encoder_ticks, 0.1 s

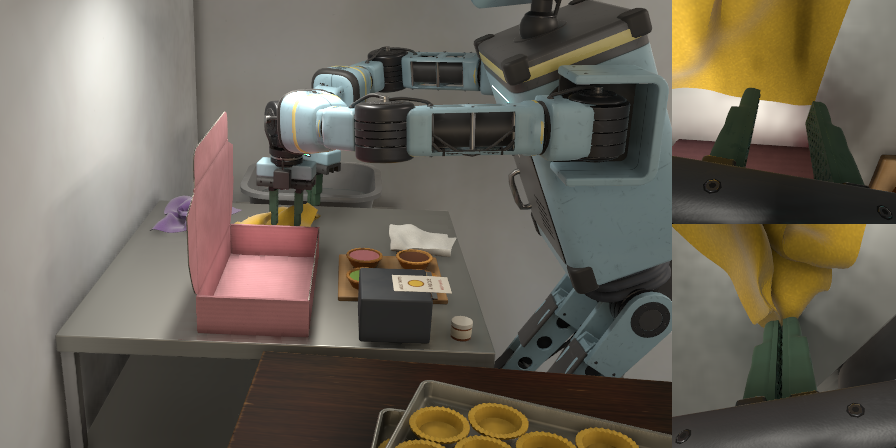R joints 110 33 -96 96 85 -82 15, 515 -151 42, 1 0 -100, 75 -66 1, 1. L joints 111 6 -97 67 90 -83 -38, 564 9 51, 0 1 -100, -99 16 0, 36. Torso joints 433. Base. Camera 460 1450 580, 0 -94 -35, -100 -1 3
3295,2427,959,3142,3018,1113,2213,1,3312,2119,949,2810,3072,1104,1612,36,433,0,0,2048

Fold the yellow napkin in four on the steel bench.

3294,2427,959,3141,3018,1113,2213,0,3297,2119,945,2822,3060,1118,1634,36,433,0,0,2048
